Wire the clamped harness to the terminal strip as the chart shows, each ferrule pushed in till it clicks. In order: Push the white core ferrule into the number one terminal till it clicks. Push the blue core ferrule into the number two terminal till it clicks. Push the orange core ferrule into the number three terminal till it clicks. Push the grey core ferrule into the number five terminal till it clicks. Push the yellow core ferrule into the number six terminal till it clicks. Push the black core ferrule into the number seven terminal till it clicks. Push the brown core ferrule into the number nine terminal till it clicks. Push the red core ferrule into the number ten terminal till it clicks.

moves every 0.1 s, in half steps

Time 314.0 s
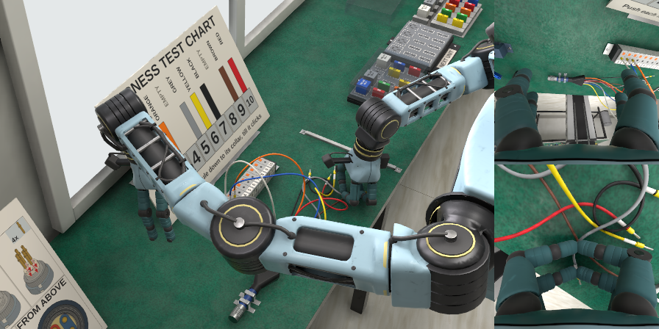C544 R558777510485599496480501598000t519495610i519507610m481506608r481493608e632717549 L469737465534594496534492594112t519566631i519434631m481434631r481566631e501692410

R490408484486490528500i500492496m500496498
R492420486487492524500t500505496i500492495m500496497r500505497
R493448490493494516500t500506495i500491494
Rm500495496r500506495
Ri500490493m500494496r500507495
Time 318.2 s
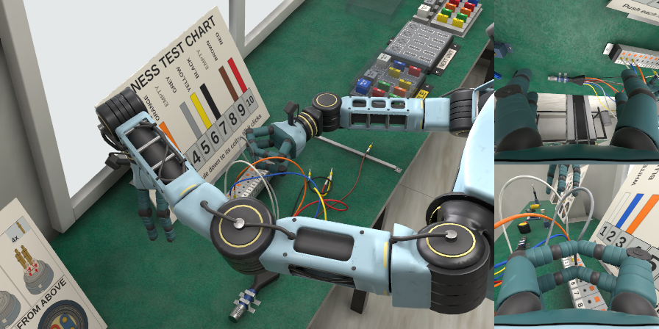C544 R504753512424506435435502576000t519496609i519506610m481505608r481494608e618737530 L469737465534594496534492594112t519566631i519434631m481434631r481566631e501692410

R472514469496498510500t500510491i500484486m500488489r500513489
Rt500512489i500482483m500486486r500515486
hold
Rt500509493i500486488m500489491r500511491
Rm500490491
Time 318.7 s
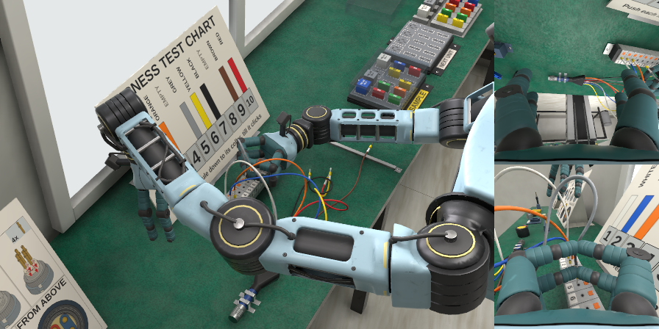C544 R499755507425500434434500575000t519496609i519506610m481505608r481494608e613739526 L469737465534594496534492594112t519566631i519434631m481434631r481566631e501692410

hold
hold
hold
R503500500
hold
R501500501
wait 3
R500502497
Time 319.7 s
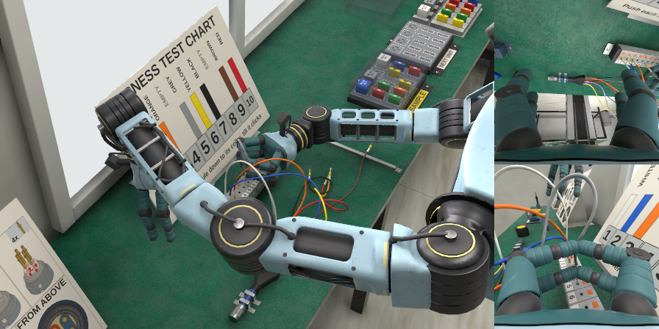C544 R499756507425500434434500575000t519496609i519507610m481505608r481494608e613739526 L469737465534594496534492594112t519566631i519434631m481434631r481566631e501692410

R497506494
R497508494
R499508496
R500508497
R500510500
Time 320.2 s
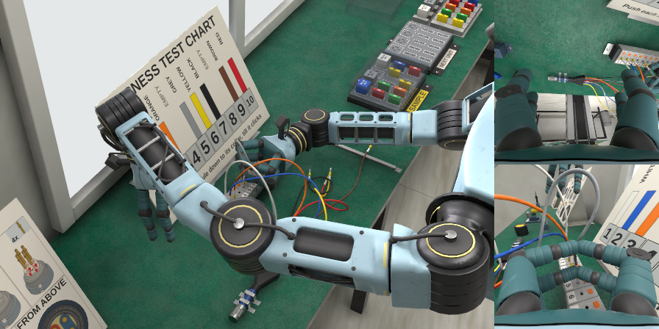C544 R498757507425500434434500575000t519496609i519507610m481505608r481494608e612739525 L469737465534594496534492594112t519566631i519434631m481434631r481566631e501692410

hold
hold
hold
hold
R503506500
R503514500
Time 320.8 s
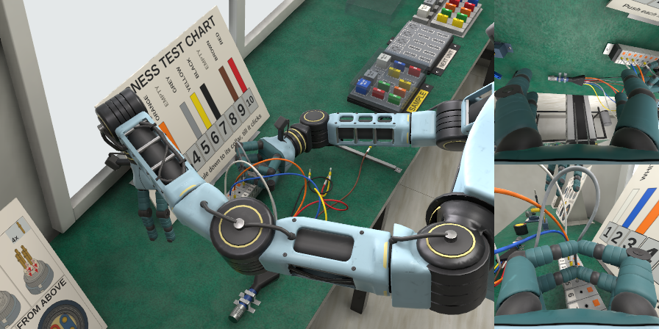C544 R498758507425500434434500575000t519496609i519507610m481505608r481494608e611739524 L469737465534594496534492594112t519566631i519434631m481434631r481566631e501692410

R503522500
R503524500
R503520500t500510492i500485487m500489490r500512490
Rt500511490i500482484m500486487r500514487
R501516499t500512488i500481481m500484484r500516484
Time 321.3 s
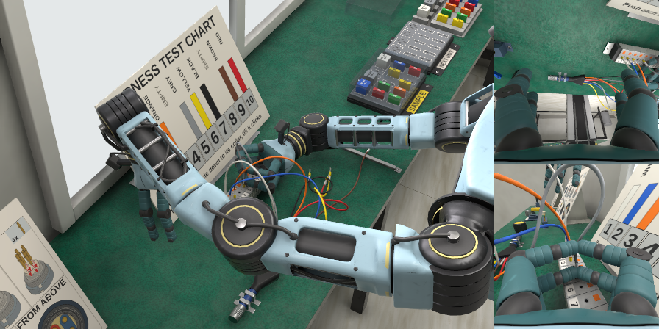C544 R498761507425500434434500575000t519496609i519507610m481505608r481494609e610739523 L469737465534594496534492594112t519566631i519434631m481434631r481566631e501691410

Rt500514487i500479478m500482482r500518482
Rt500515485i500477475m500481479r500520478
Rt500516483i500476472m500479476r500521475
R501514499
R501516499
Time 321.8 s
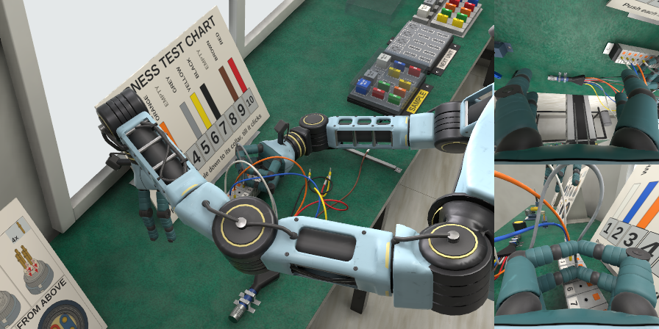C544 R498761507425500434434500575000t519496609i519506610m481505608r481494609e610739523 L469737465534594496534492594112t519566631i519434631m481434631r481566631e501691410

R501516499
hold
hold
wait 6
R501506499
R503498497
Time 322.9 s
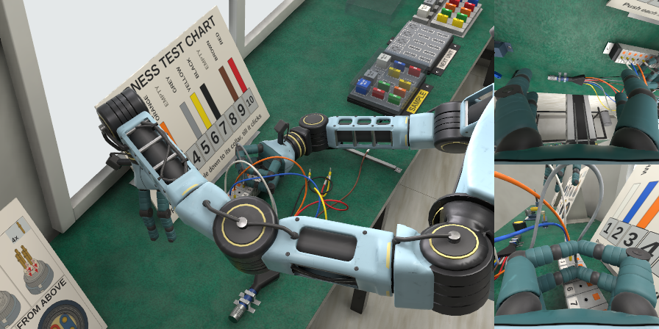C544 R498761507425500434434500575000t519496609i519506610m481505608r481494609e610739523 L469737465534594496534492594112t519566631i519434631m481434631r481566631e501691410

R503496497
hold
hold
hold
Rt500515484i500477474m500480478r500520477
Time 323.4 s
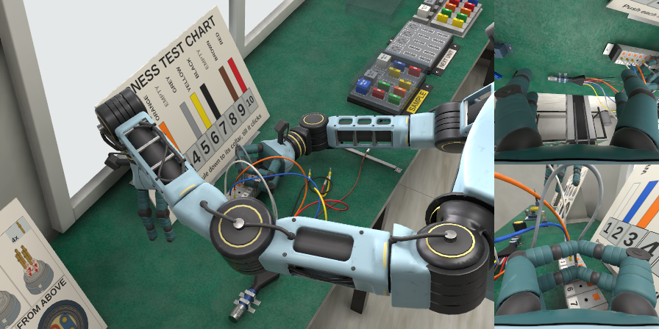C544 R498761507425500434434500575000t519496609i519506610m481505608r481494609e611739523 L469737465534594496534492594112t519566631i519434631m481434631r481566631e501692410

hold
Rt500516483i500476472m500479476r500521475
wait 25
R501498499t500511488i500481478m500484482r500517481
Rt500497496i500496492m500498494r500502494
R503498500t500485500i500514499m500515501r500485500e496496507
R504498501t500482502i500520501m500520502r500480502
R507500504t500483503i500522502m500519503r500481503
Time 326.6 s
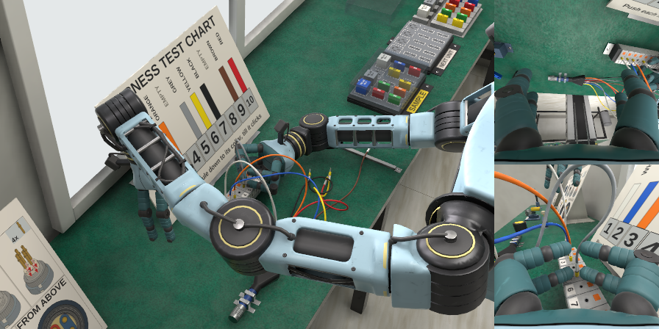C544 R498761507425500434434500575016t519484609i519516609m481515608r481484608e611739524 L469737465534594496534492594112t519566631i519434631m481434631r481566631e501692410

R510498510t500491501i500512501m500510501r500490501
R513496516i500504500
R517494520i500501500r500499500
R520494523i500500501
R524494527i500500501
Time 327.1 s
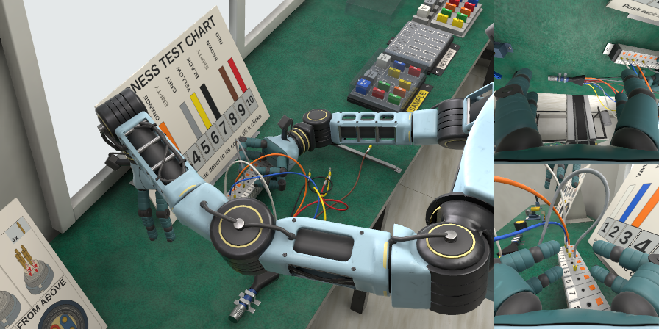C544 R501760510425500434434500575035t519475610i519525610m481525609r481475609e613739526 L469737465534594496534492594112t519566631i519434631m481434631r481566631e501692410

R528494531i500500501
R534490540i500500499
R539488548i500500499
R551486554506496497500
R561484553514490494500
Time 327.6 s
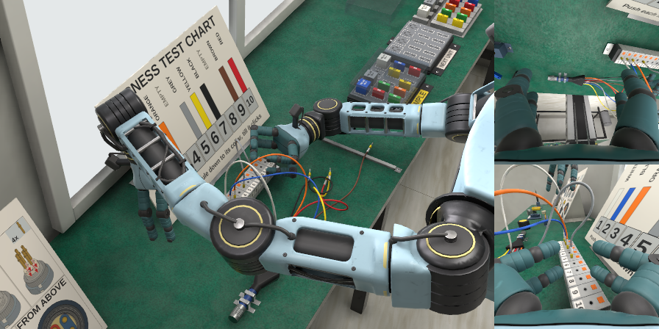C544 R507759519425501434434500575035t519475610i519525610m481525609r481475609e618738529 L469737465534594496534492594112t519566631i519434631m481434631r481566631e501692410

R563484541524484487500e542462554
R564484527533480485500e538454558
R559486514537476480500
R558488507540474480500
R555490504540474480500
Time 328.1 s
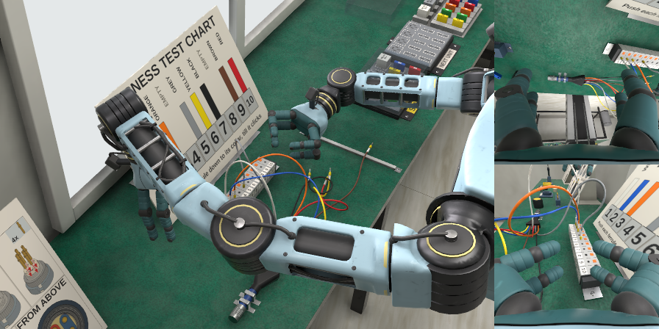C544 R519756525434520428426493566034t519475610i519525609m481525609r481475609e627729540 L469737465534594496534492594112t519566631i519434631m481434631r481566631e501692410

R555494504538474479500
R552498504538474479500
R549502504540474478500
R548506503541474479500
R545508503541474479500
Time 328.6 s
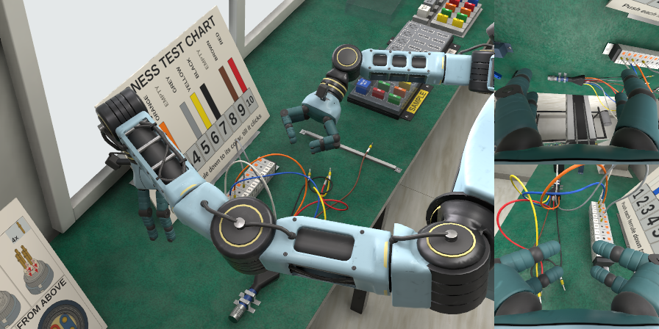C544 R530757526454551428413488548034t519475610i519525609m481525609r481475609e630720547 L469737465534594496534492594112t519566631i519434631m481434631r481566631e501692410

R545514503540474480500
R544516504540474480500
R542520503540474480500
R541520504541474479500
R541522504540474478500
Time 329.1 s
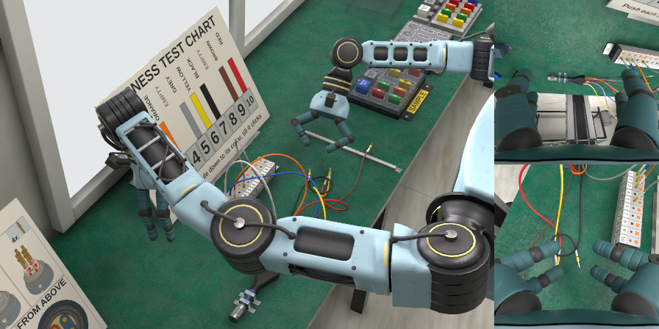C544 R540761527474575439405490528034t519475610i519525609m481525609r481475609e630715550 L469737465534594496534492594112t519566631i519434631m481434631r481566631e501692410

R541524504540474478500
R541524504541476479500
R538522504538476482500
R527516504528484486500
R516508501
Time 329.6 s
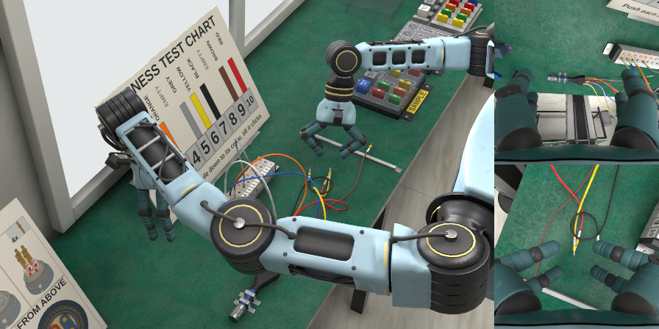C544 R548766529494591459401498511034t519475610i519525609m481525609r481475609e628713552 L469737465534594496534492594112t519566631i519434631m481434631r481566631e501692410

hold
R504500499501498499500
hold
R501498499
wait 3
R501498496
hold
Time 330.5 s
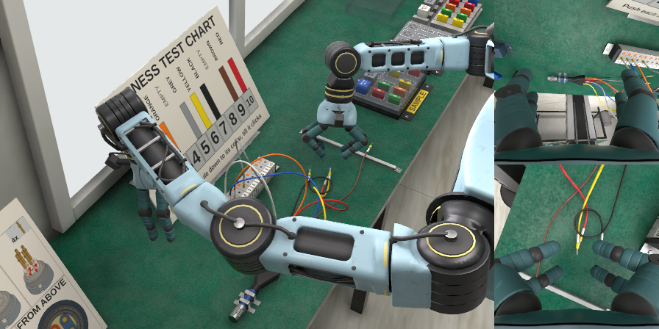C544 R548767529496592461400500509034t519475610i519525609m481525609r481475609e627712552 L469737465534594496534492594112t519566631i519434631m481434631r481566631e501692410

hold
R500500497
hold
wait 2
R503510506516502499500t500511500i500488500m500488500r500512500
R503522511533504496500
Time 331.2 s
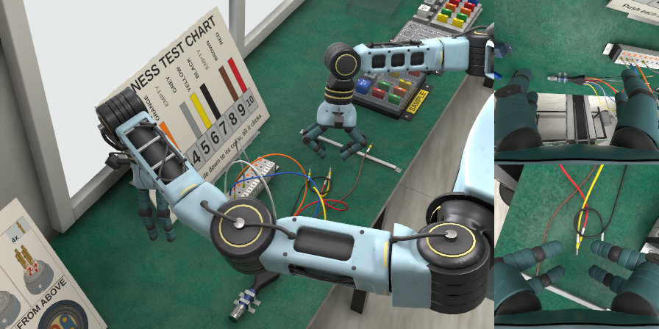C544 R548768529497594465400500509024t519480610i519520610m481520610r481480610e627713552 L469737465534594496534492594112t519566631i519434631m481434631r481566631e501692410

R503530517545504495500t500509499i500491499m500491499r500509499
R503534520548506495500t500506496i500492495m500492495r500508495
R504534521551506495500t500503500i500497500m500497500r500503500
R504536521548506495500t500505497i500492495m500492495r500508495
R501538516538504496500t500499501i500501501m500501501r500499501
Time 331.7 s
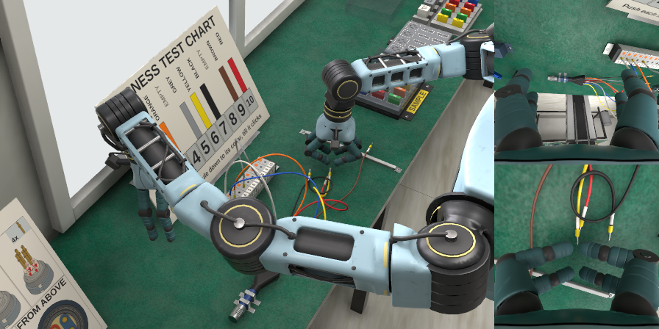C544 R549776534500600497401500513004t519489607i519509606m481509606r481491606e624714551 L469737465534594496534492594112t519566631i519434631m481434631r481566631e501692410

R501538510527504499500t500499501i500501502m500502502r500499502
R508530503516506499500i500503503m500503503r500497503
R517522497508508500500
R524512493503512500500e511498503
R527506490500516500500e516494504
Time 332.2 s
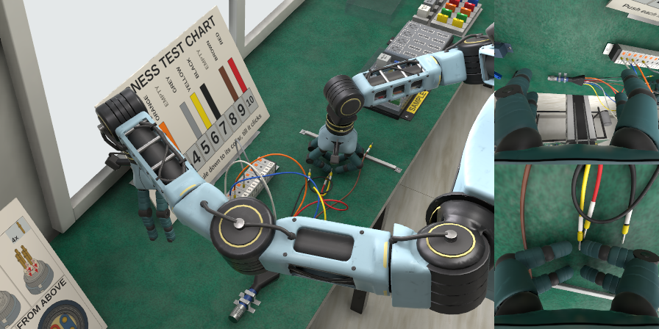C544 R551781535501600506402500519008t519488609i519512609m481512609r481488609e624715550 L469737465534594496534492594112t519566631i519434631m481434631r481566631e501692410

R530502487500520500500
R531500486500520500500
R531500486500520500500
R531500483500520500500
R531500483500520500500
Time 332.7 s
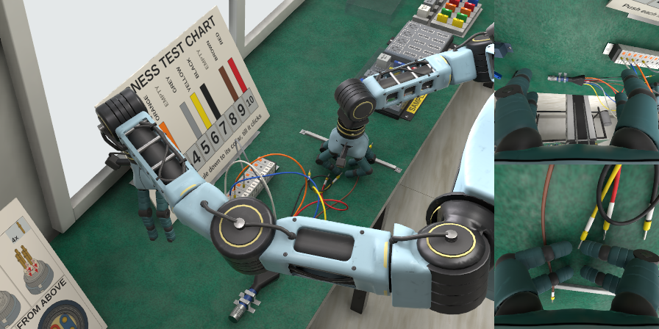C544 R557781532501600506405499532008t519488609i519512609m481512609r481488609e629714551 L469737465534594496534492594112t519566631i519434631m481434631r481566631e501692410

R528496483499520499500
R518482487497514500500
R506464492492508503500
R496458490480502508500
R493460487467498513500
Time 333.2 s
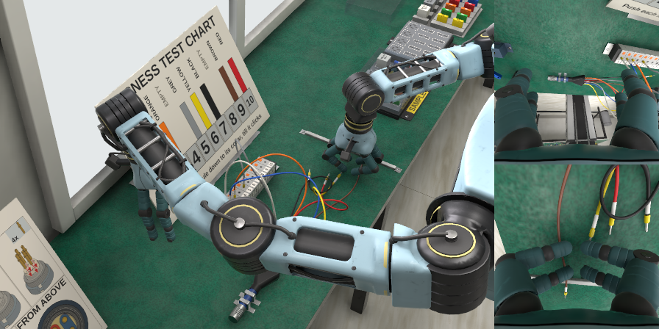C544 R559776530499600499408500539008t519488609i519512609m481512609r481488609e632712551 L469737465534594496534492594112t519566631i519434631m481434631r481566631e501692410

R490466484459496515500
R489470483455496520500
R489472483453496521500
R489474483455496520500
R493480487466498514500
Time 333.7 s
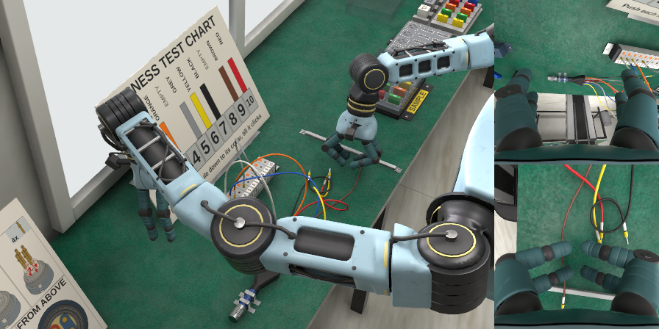C544 R557770526488594469407500537008t519488609i519512609m481512609r481488609e639708553 L469737465534594496534492594112t519566631i519434631m481434631r481566631e501692410

hold
hold
hold
hold
hold
R490502499487492504500
